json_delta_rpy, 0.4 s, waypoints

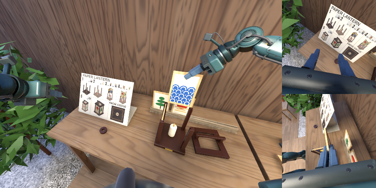R 507 -263 393, 30 62 -72, 90 -44 -1, 4. L 482 311 354, 70 1 -71, 0 -100 0, 52. Base. Camera 115 -10 608, 79 -9 -60, -11 -99 0

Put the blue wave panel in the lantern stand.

{"right": {"position": {"x": 2.0, "y": -0.2, "z": -10.0}, "rotation": {"roll": 0.0, "pitch": 0.2, "yaw": 0.0}, "grip": 0.00}, "left": {"position": {"x": 0.0, "y": -0.1, "z": -0.4}}, "base": {"forward": 0.1, "left": 0.7, "turn_left": 0.0}}
